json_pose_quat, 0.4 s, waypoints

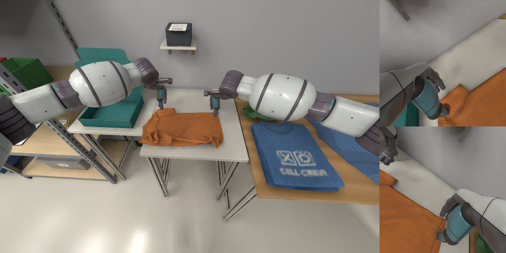R 811 -138 61, -3 0 -100, 100 4 -3, 38, tips 21 29 153, 30 88 155, 5 88 154. L 859 159 67, -13 1 -99, -99 3 13, 42, tips 22 -27 153, 29 -89 155, 6 -91 154. Base. Head 0 48. Camera 217 0 584, 67 0 -74, 0 -100 0
{"right": {"position": [0.811, -0.138, 0.061], "rotation": [0.011, -0.694, -0.720, 0.010], "gripper": 0.038, "thumb": [0.021, 0.029, 0.153], "index": [0.030, 0.088, 0.155], "middle": [0.005, 0.088, 0.154]}, "left": {"position": [0.859, 0.159, 0.067], "rotation": [0.045, 0.695, -0.716, -0.050], "gripper": 0.042, "thumb": [0.022, -0.027, 0.153], "index": [0.029, -0.089, 0.155], "middle": [0.006, -0.091, 0.154]}, "base": [0.000, 0.000, 0.000], "head": [0.001, 0.839]}

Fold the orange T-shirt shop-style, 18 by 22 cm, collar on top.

{"right": {"position": [0.813, -0.138, 0.040], "rotation": [-0.011, -0.701, -0.713, -0.011], "gripper": 0.039, "thumb": [0.021, 0.028, 0.153], "index": [0.030, 0.087, 0.155]}, "left": {"position": [0.864, 0.159, 0.048], "rotation": [0.046, 0.703, -0.708, -0.050], "gripper": 0.039, "thumb": [0.021, -0.028, 0.153], "index": [0.029, -0.087, 0.155], "middle": [0.006, -0.088, 0.154]}}
